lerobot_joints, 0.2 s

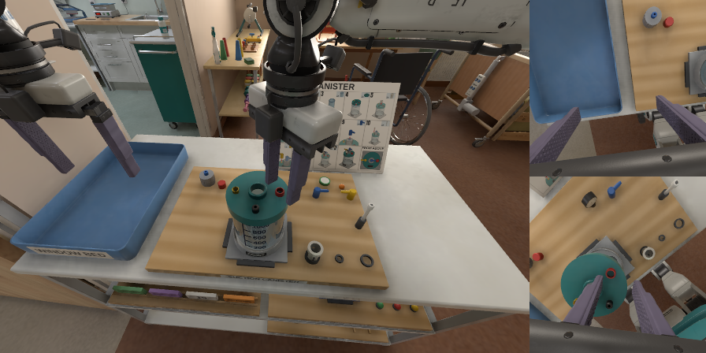R joints 116 16 -95 97 -65 89 -50, 398 -16 236, 0 1 -100, -78 -63 -1, 50. L joints 137 60 -124 102 113 -94 34, 425 342 244, 0 0 -100, -3 -100 0, 128. Torso joints 335. Base. Head 3 45. Camera 151 4 506, 71 3 -71, 5 -100 0
{"right_j1.pos": 115.7, "right_j2.pos": 16.5, "right_j3.pos": -95.2, "right_j4.pos": 97.0, "right_j5.pos": -65.3, "right_j6.pos": 88.9, "right_j7.pos": -49.7, "right_grip.pos": 39, "left_j1.pos": 137.3, "left_j2.pos": 60.2, "left_j3.pos": -124.2, "left_j4.pos": 102.3, "left_j5.pos": 112.9, "left_j6.pos": -93.9, "left_j7.pos": 34.3, "left_grip.pos": 100, "t1.pos": 334.6, "forward.pos": 0.0, "left.pos": 0.0, "turn_left.pos": 0.0, "pan.pos": 2.7, "tilt.pos": 45.0}

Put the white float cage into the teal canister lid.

{"right_j1.pos": 116.6, "right_j2.pos": 26.0, "right_j3.pos": -96.3, "right_j4.pos": 107.6, "right_j5.pos": -65.5, "right_j6.pos": 88.0, "right_j7.pos": -41.8, "right_grip.pos": 39, "left_j1.pos": 137.3, "left_j2.pos": 60.2, "left_j3.pos": -124.2, "left_j4.pos": 102.3, "left_j5.pos": 112.9, "left_j6.pos": -93.9, "left_j7.pos": 34.4, "left_grip.pos": 100, "t1.pos": 334.5, "forward.pos": 0.0, "left.pos": 0.0, "turn_left.pos": 0.0, "pan.pos": 2.5, "tilt.pos": 44.9}
